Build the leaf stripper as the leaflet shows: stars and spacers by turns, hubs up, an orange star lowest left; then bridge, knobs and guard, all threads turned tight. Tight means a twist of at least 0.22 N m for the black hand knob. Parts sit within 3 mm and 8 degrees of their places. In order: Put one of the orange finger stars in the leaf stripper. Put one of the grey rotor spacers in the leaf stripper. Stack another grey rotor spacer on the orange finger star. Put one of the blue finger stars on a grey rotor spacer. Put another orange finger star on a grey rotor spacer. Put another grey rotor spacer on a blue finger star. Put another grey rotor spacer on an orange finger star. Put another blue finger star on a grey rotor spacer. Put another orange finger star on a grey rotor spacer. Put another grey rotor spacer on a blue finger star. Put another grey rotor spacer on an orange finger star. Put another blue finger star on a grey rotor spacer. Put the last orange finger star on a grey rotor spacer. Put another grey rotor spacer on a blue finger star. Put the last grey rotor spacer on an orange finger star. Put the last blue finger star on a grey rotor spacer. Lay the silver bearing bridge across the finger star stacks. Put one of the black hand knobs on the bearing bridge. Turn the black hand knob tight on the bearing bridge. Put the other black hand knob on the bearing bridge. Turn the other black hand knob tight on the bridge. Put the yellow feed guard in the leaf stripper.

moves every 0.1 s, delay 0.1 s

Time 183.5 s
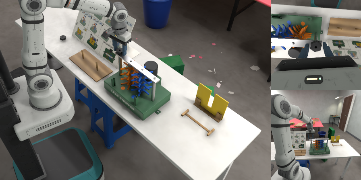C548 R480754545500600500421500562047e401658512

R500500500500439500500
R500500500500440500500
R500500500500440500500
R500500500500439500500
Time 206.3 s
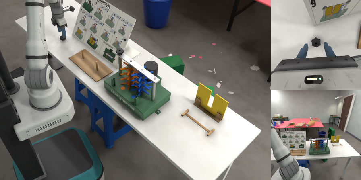C548 R387800636500600500555500417054e386678568

R499520499500501500500
R500515499
R500509500
R500504500
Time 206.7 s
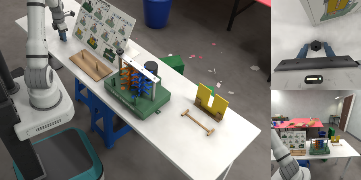C548 R386807636500600500554500416054e386681572

hold
hold
R500499500500500500471
hold
hold
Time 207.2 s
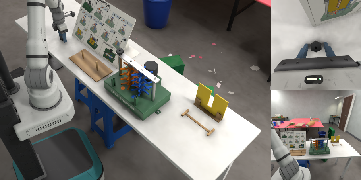C548 R386808636500600500554500416054e386681572

hold
hold
hold
hold
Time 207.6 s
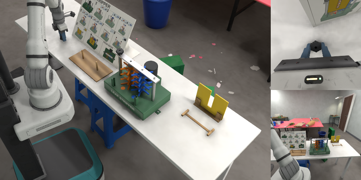C548 R386808636500600500554500416035e386681572

hold
R501490499
R503478497
R511465488500501500500
R521459478500503500500
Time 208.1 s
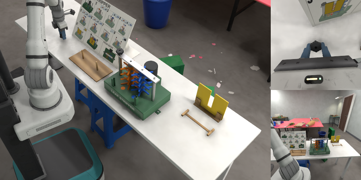C548 R387804635500600500554500416035e386679570

R530456469500504500500
R535458463499504500500
R539461460499505500500
R541463458499506500500
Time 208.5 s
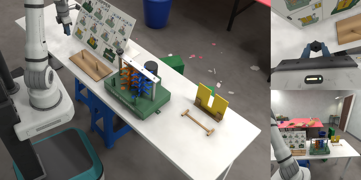C548 R400785622500600500550500413035e391668553

R542466456500506499500
R542468456500507499500
R543469456499507499500
R544471455499508500500
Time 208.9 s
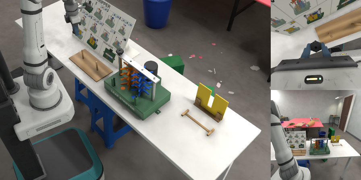C548 R417771604500600501541501409035e394661533

R544473454499509500500
R544474453499510500500
R545475453499511499500
R546477453499511499500
